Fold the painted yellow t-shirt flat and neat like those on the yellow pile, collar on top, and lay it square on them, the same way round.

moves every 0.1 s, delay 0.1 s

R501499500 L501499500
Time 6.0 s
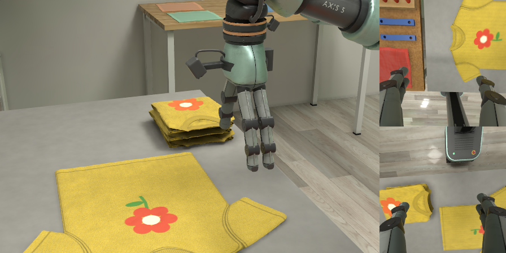C523 R531597554500600500526500403126t500425646i512574647m488574647e603564577 L518583431500600500474500596126t500575645i512426647m488426647e593545449

B503496500
B510485500
B518471500
B524462499
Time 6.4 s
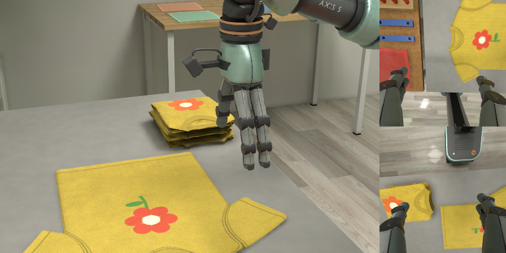C523 R529596556500600501526501403126t500425646i512574647m488574647e601564579 L516583433500600501474499596126t500575645i512426647m488426647e591545451

B525461499
B521468499
B513480500
hold
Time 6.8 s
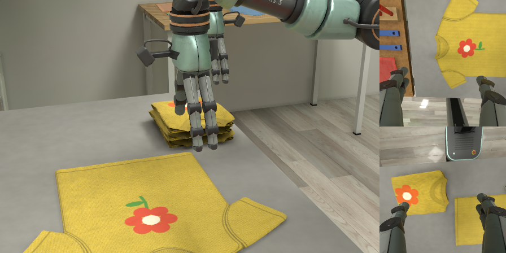C523 R512598572501600500526499403126t500425646i512574647m488574647e587564591 L498583449501600499474501597126t500575645i512426647m488426647e577544463

hold
hold
hold
hold
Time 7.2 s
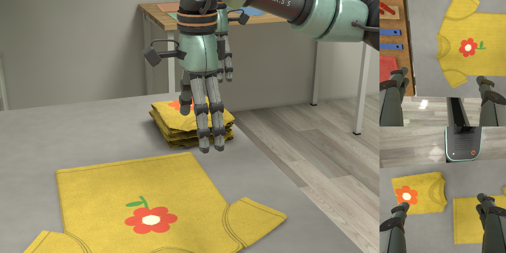C523 R515596568500600501526501403126t500425646i512574647m488574647e586564592 L502583446500600500474500596126t500575645i512426647m488426647e576545464

hold
hold
hold
hold
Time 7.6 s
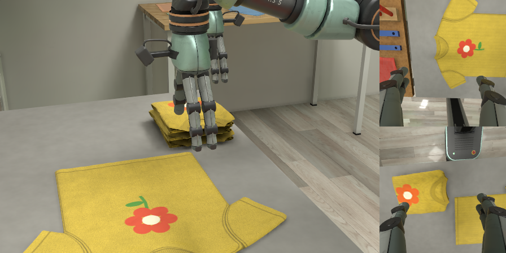C523 R513598571501600500526500403126t500425646i512574647m488574647e586564592 L500583448501600500474500597126t500575645i512426647m488426647e576544465

hold
R497503496500507500500t500507500i500493500m500493500 L503505500500507500500t500492500i500508500m500508500
R491508492500513500500t500512500i500488500m500488500 L503512502500513500500t500488500i500512500m500512500
R489509490500515500500t500511500i500489500m500489500 L503514502500515500500t500489500i500511500m500511500
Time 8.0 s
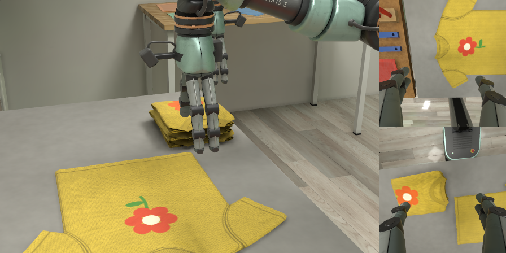C523 R513598569500600500519500402123t500429646i512569647m488569647e585564592 L501585447500600500481500598122t500570646i512431647m488431647e576545465

R490508490500516500500t500509499i500490499m500490499 L505514501500516500500t500491500i500511500m500511500
R493508490500516501500t500507500i500489500m500489500 L506513500500516500500t500493500i500511500m500511500
R493508490500516501500t500506500i500489500m500489500 L506513501500516500500t500494500i500511500m500511500
R492508489500516500500t500506500i500488500m500488500 L506513501500516500500t500494500i500511500m500511500
